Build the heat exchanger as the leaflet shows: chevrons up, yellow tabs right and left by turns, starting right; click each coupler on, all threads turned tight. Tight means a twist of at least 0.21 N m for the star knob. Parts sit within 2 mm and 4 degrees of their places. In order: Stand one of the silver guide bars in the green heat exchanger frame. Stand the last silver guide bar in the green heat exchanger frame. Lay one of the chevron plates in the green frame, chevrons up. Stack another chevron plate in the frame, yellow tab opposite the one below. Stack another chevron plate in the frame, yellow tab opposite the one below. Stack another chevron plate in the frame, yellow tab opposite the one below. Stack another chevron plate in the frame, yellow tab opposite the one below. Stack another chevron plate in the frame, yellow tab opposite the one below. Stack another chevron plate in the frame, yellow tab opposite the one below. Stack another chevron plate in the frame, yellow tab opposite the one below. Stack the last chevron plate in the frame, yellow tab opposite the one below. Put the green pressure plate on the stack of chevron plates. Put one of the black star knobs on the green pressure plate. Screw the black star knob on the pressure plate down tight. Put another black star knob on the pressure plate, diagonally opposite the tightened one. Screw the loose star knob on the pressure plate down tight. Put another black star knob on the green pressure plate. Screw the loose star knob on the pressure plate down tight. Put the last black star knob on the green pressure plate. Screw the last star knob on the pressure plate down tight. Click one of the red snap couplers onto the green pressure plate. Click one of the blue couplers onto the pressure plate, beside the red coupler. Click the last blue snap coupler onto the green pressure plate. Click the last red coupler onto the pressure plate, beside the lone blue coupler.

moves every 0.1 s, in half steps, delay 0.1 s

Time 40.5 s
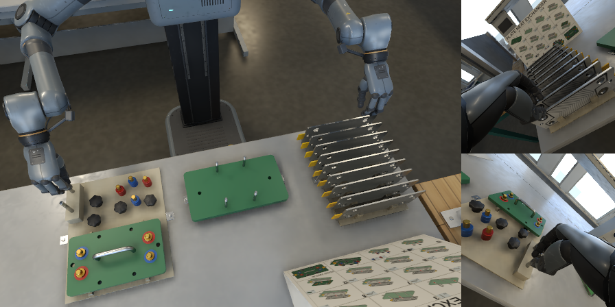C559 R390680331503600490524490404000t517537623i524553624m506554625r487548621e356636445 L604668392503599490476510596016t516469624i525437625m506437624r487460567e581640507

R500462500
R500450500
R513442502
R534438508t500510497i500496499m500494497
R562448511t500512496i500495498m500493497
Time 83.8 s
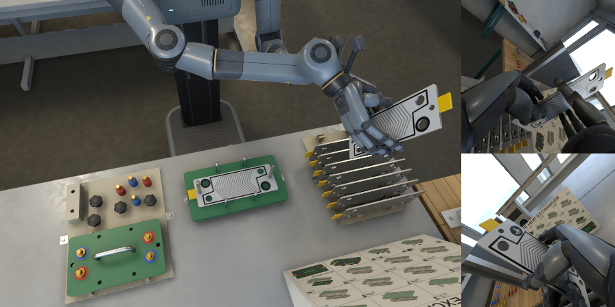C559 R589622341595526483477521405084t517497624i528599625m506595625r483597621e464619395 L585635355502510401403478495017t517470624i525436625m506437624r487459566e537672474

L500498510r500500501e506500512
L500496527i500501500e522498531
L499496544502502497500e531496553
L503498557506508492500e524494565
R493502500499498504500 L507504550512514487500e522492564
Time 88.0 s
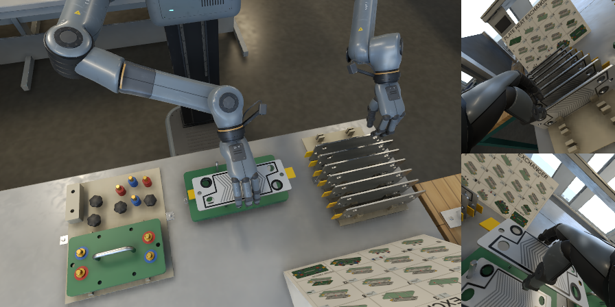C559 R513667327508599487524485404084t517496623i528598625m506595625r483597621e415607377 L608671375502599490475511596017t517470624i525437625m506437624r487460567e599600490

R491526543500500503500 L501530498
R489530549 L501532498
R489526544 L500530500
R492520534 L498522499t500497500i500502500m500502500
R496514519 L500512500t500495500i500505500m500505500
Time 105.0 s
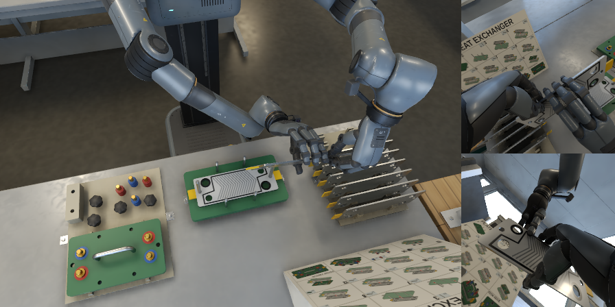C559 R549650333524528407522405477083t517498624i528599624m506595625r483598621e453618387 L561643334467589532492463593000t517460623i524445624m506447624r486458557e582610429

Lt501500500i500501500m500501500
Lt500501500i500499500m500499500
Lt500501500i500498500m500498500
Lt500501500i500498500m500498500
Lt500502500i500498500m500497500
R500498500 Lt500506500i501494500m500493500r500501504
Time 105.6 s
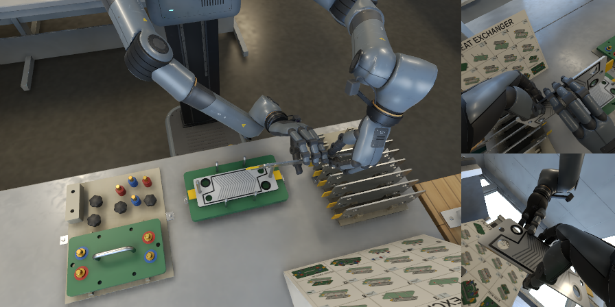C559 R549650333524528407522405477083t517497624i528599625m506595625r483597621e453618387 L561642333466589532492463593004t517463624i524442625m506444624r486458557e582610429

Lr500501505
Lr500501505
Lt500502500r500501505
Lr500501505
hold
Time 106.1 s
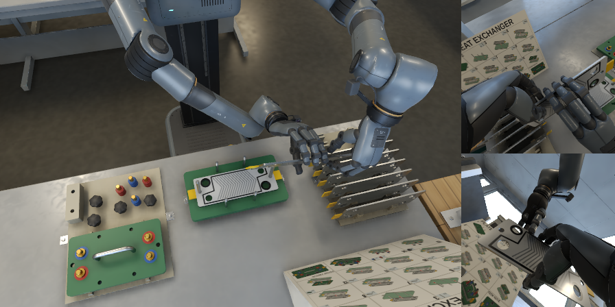C559 R549650333524528407522405477083t516497624i528599625m506595625r483597621e453618387 L561642333466589532492463593016t517469624i525437625m506437624r487459564e582610429

Rr500496501
hold
L501492498
L508478493
L522466494497498498500
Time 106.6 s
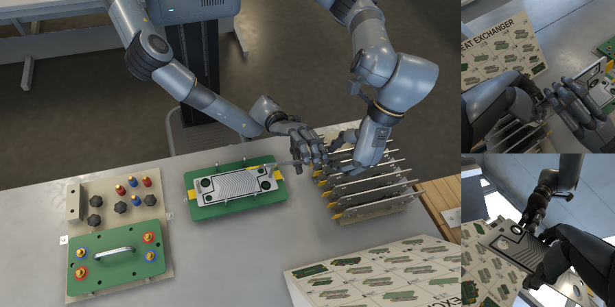C559 R549650333524528407522405477083t516497624i528599625m506595625r483597621e453618387 L561641333466589532492463593016t517469624i525437625m506437624r487460566e582610429

L539464504494498495500
R496500499504500501500 L555484523489496492500
R490500500513500502500e490482487 L564518548482494487500
R482498497522502504500 L569544564479492484500
R476498495531504505500 L569550569478492486500
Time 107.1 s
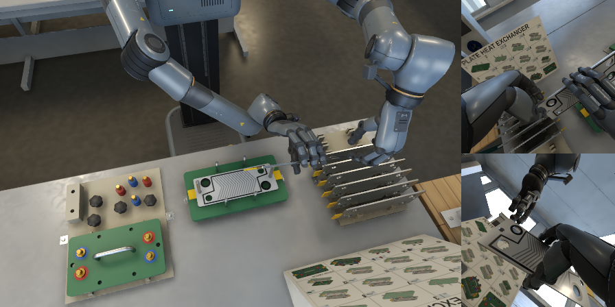C559 R547650332524535409523407471083t516497624i528599625m506595625r483597621e451616386 L575640338473594521486474596016t517469624i525437625m506437624r487460566e588609437

R470498493534506505500 L566550569480494487500
R469498492535504506500 L564550568481494486500e534492612
R469500492535504506500 L565550566479494484500e525484611
R470500493535504506500 L567550567478494486500
R472500494536504509500 L566558562481494488500
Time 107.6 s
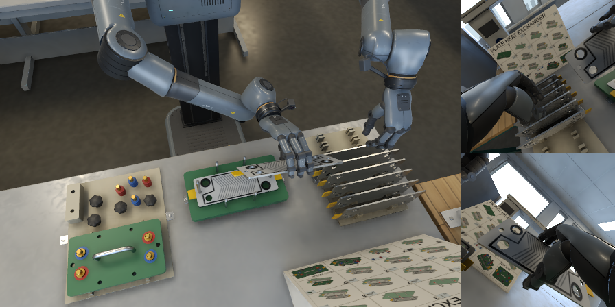C559 R540651331518563424525422442083t516497624i528599625m506595625r483597621e441610380 L593653356485599500478497597016t517469624i525437625m506437624r487460566e598610467

R470500493536504509500e464478488 L562566554486494489500
R469504492535504506500e467480491 L551568538490496493500
R464510488536504505500e464482491 L540560523495498496500
R460516487536504505500 L524542511
R454522488535504503500 L509520504
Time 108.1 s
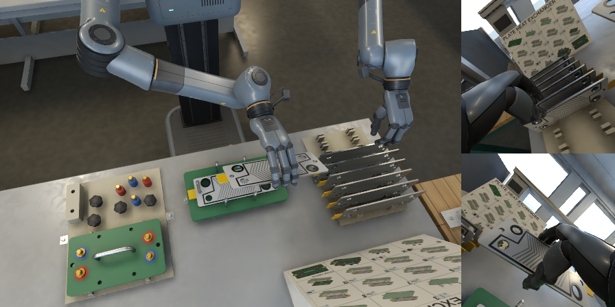C559 R531654330512585449527448419083t516497624i528599625m506595625r483597621e431605377 L608669366492599489475508596016t517469624i525437625m506437624r487460566e599609483

R450528487535506503500 L502502501
R444536488536506502500
R447536488534504501500e461496499
R451536489529504501500e462494501
R464526491522502501500
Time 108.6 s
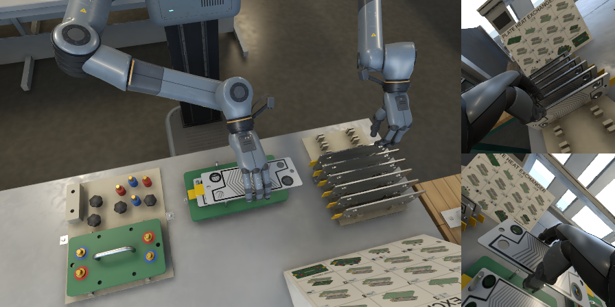C559 R517663327509597478524477406083t516497624i528599625m506595625r483597621e419605376 L608671366492599490475508596016t517469624i525437625m506437624r487460566e599610484

R476516495514502501500t501516501i500490501r500497500 L500500500
R487506498
R496502499502500501500
R500500500502500501500
Rt501513502i500489502m500495500r500496501
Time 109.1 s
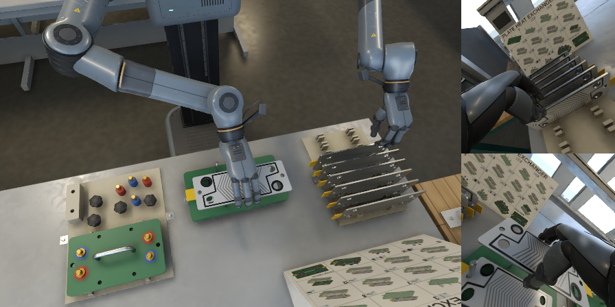C559 R513667327508599487524485404081t517499623i528598624m506595625r483597621e415605377 L608671366492599490474508596016t517469624i525437625m506437624r487460566e599610484

hold
hold
Rt500515502i500490502m500496500r499498500
hold
hold
R495508514 L500508500
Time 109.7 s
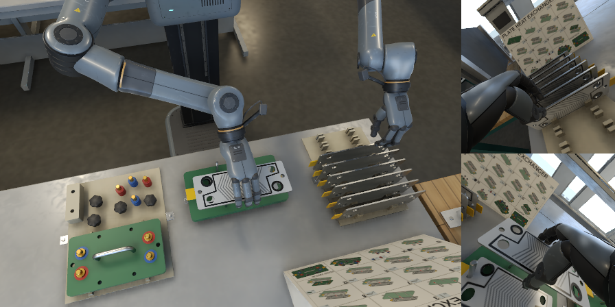C559 R513667327508599487523486404083t517497624i528599625m506595625r483597621e415605377 L608671366492599490474508596016t517469624i525437625m506437624r487460566e599610484

R490518530 L498520499498500499500
R488526543499498502500 L498530499
R487528550 L500534500
R488528546e488510503 L500530500
R491522533502498501500e492502501 L498522499t500497500i500503500m500502501
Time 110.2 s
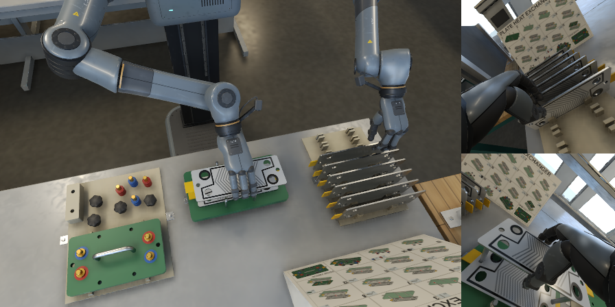C559 R510672335507599487524485404083t517498624i528599625m506595625r483597621e412608377 L608676366492599489474509596016t517469624i525437625m506437624r487460566e598613483

R494516518 L500510500t500495500i499506500m500504501
R498512506 L500506500t500495500m500504501
R502510501 Lt500495500i499506500m500505500
R500510500 Lt500495500i499506500m500506500
R499510502 Lt500495500i499506500m500506500
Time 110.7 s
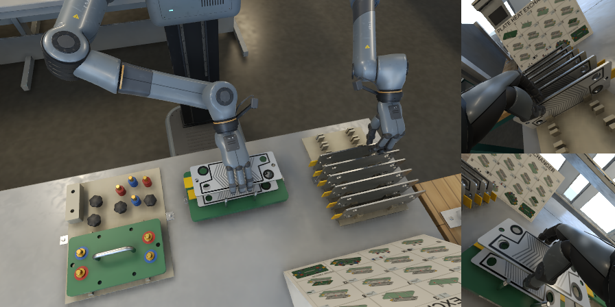C559 R509676339507599488525486404083t517498624i528599625m506595625r483597621e411609378 L608679366492599489475509596005t517464624i524443625m506443625r487460566e598616483

R499508502i500490501r499496501 Lt500495499i500503499m500502499
R502506501i500490501r499496501 Lt502484493i499508496m500507495r500500498
R500502500i500490501r499497500 Lt504474488i499513494m500511493r500500497
Ri500490502r499498500 Lt504472486i499515493m500513492
Lt504472487i499515493m500514493r500500497
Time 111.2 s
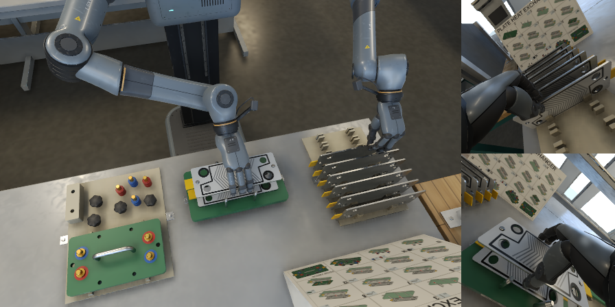C559 R509679340507599488525486404083t517498624i528598624m506595625r483597621e412611378 L608679366492599489475509596000t517461623i524446625m506446624r487460565e598616483

Ri500490502r499496501 Lr500500497
hold
Lr500500497
Ri500489502r499498500
Ri500489502r499498500
Ri500490502r499498500 Lr500499498
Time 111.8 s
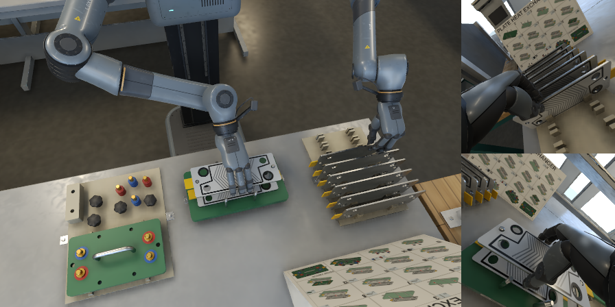C559 R509678340507599488525486404083t517498624i528599624m506595625r483597621e411611378 L608679366492599489475509596000t516461623i524446625m506446624r487460559e598616483

Ri500489501r499497500
Ri500489501r499497500
Ri500490501r499497501 Lr500499499
Ri500490502r499496501
R500500500i500490502r499496501
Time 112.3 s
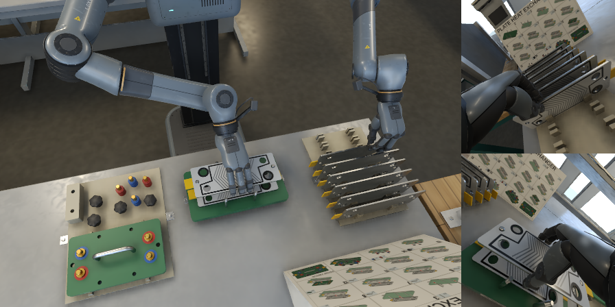C559 R509678340507599488525486404082t517498624i528598624m506595625r483597621e411611378 L608679366492599489475509596000t516461623i524446625m506446624r487458557e598616483

R500508503500500497500i500490502r499498500
R500520503501500496500i500490502r499498500 L500496500
R499532502i500490502r499498500 L499482502
R499540502501500498500t501514501i500489502r499497500 L499462502
R500536503506500499500i500489502r499497500 L500444500
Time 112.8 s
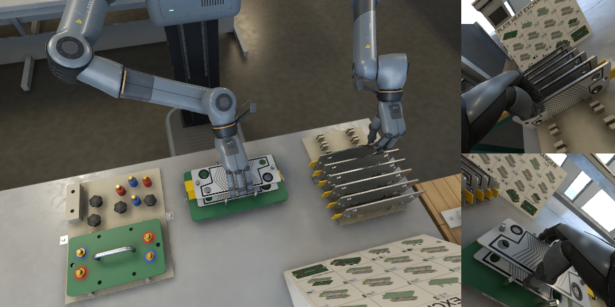C559 R509683340509599488525486404083t517498624i528599624m506595625r483598621e411613379 L608678366492599489475509596000t516461623i524446625m506446624r487458557e598615483

R499526502512502501500i500489501r499496501 L497430500
R500516500510500503500i500490502r499496501e508496499 L491414498
R500512500508500503500i500490502r499496501e510492497 L481404496499498502500
R500506500504500501500t500514502i500490502r499498500 L475406494495494506500
Rt500510501i500492501m500497500r499498500 L472420494490488513500e500458513
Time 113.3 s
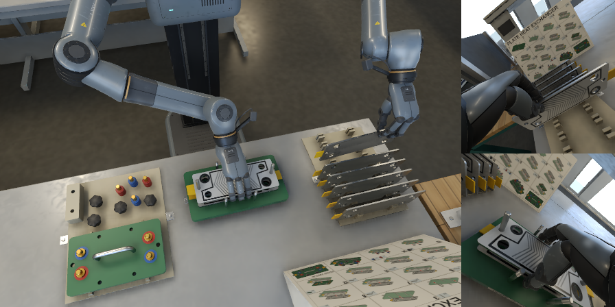C559 R510690340508600495525494403082t517498623i528598625m506595625r483597621e413615379 L607658365492599488474509596000t516461623i524446625m506446624r487458557e599604484

Rt500504500i500497500m500499500r500499500 L478448493485482516500e498468516
Rt501500500i500501500m500501500r500501500 L484474495480478520500e498486523
Rt500499500i500502500m500502500 L487492498480476523500e498508526
R498496499t500499500i500502500m500502500r500502500 L490490497478476523500e496522525
R499472502t500498500m500502500r500503500 L488494496478476523500e496540522
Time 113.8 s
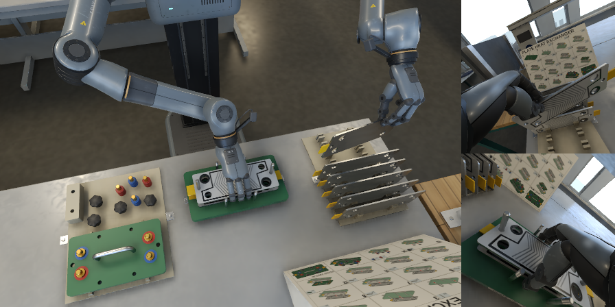C559 R509690340508600496525494403086t517496623i529600624m506596625r483598621e414615379 L601646363481594472456517588000t516461623i524446625m506446624r487458557e599598489

R500440500t500495500i500502500m500506500r499506500 L488490496478476523500
R503412500t500491499i500503500m500510500r499506500 L487492498479476522500
R506398499502502497500i500504500r500505500 L488494499479476522500
R524400501504506488500t500497499i500503499m500504500r500503500e496460495 L487492498478476523500
R542412501505510476500e509470494 L487492498478476523500
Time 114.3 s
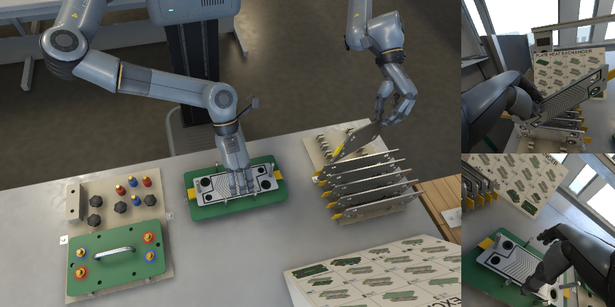C559 R510673340509600497524494403096t517487622i529605624m506606625r482605621e411608378 L597643362471581450434521572000t516461623i524446625m506446624r487458557e597614494

R556430502507514470500 L487494498479476522500
R562446501508514466500 L488494496479476522500t506472487m500513493r500499500
R563456502506514465500 L486492495479476522500
R562458501506516465500 L484494495479476522500
R563456502506516465500 L484494495478476523500
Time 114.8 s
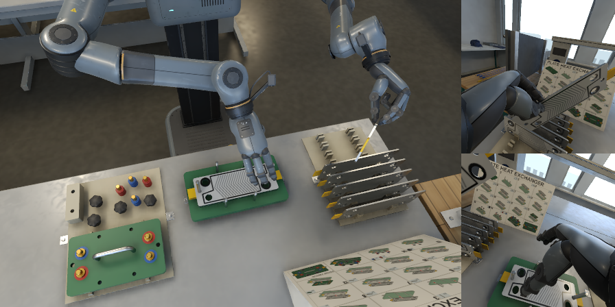C559 R525655340535594500511495401096t517487622i529604624m506607625r482607621e415606377 L594641360470563429416517551000t517461623i524446625m506447624r486457557e588636495

R563456502508516466500e530518503 L485494496478474523500
R563458502506516465500e533512502 L485494496479474522500
R562458504507516463500 L484494495479476522500
R562458504507514463500 L482494494479476522500
R563458502506514465500 L482494494477476520500
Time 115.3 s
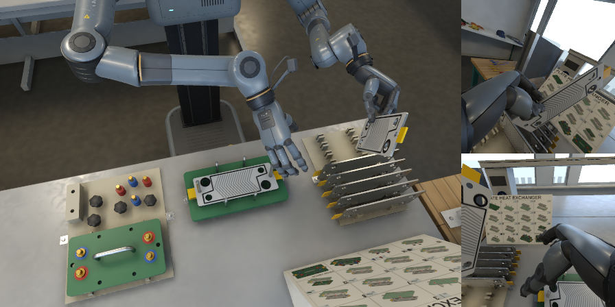C559 R543643341563577498496501400096t517487622i529604624m506607625r482607621e424611377 L590639358478542412404506527000t517461623i524446625m506447624r486457557e573656490

R565458503506516465500 L484494495477476520500e433544470
R565458503506516465500 L485494494478476523500e434538468
R565458506506516465500 L485494494478476523500e432534464
R564458505506516465500 L483494492479476522500e430528463
R564458505507514463500 L485494494482480517500
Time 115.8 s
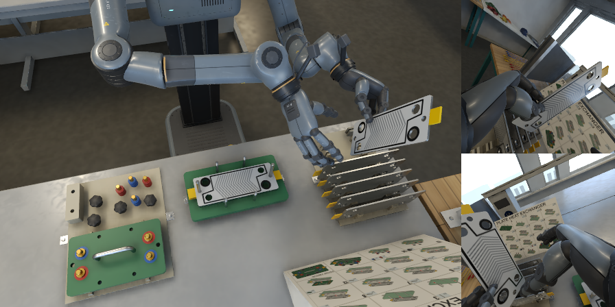C559 R562630341584554492484511402096t517487622i529604624m506607625r482607621e437617381 L587636357493520402401488505000t518461623i524445625m506447624r486457557e554668482

R564460505506514465500 L488494496488486513500t504472487i499517493m500511494
R554468505506512472500e555506523 L494496498492492507500
R542474504504510478500e541498518
R522486501
R506496502501502496500 L499500502
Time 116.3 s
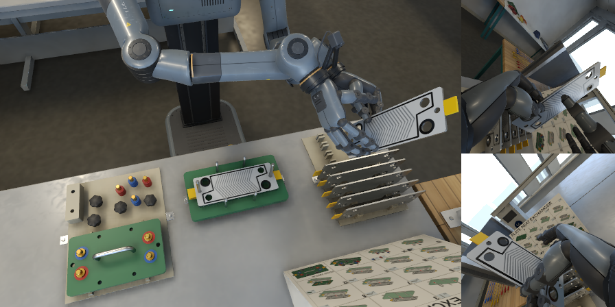C559 R577620342594529484477522405096t517487622i529604624m506607625r482607621e451619387 L585635355503511401402478495000t518461623i524445625m506447624r486457557e545671476

hold
R497500500
hold
hold
hold
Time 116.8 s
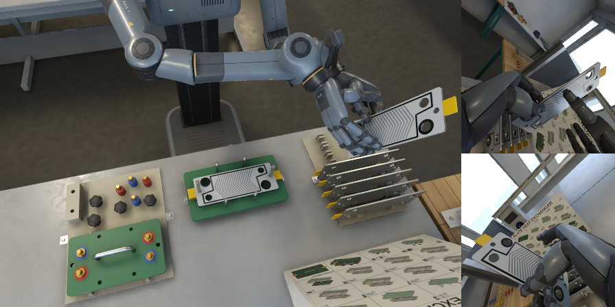C559 R578620342595528484477523406096t517487622i529604624m506607625r482607621e452619387 L585635356502511401402479495000t518461623i524445625m506447624r486457557e545671477

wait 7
Lt503472487i499517492m500510495
hold
hold
hold
hold
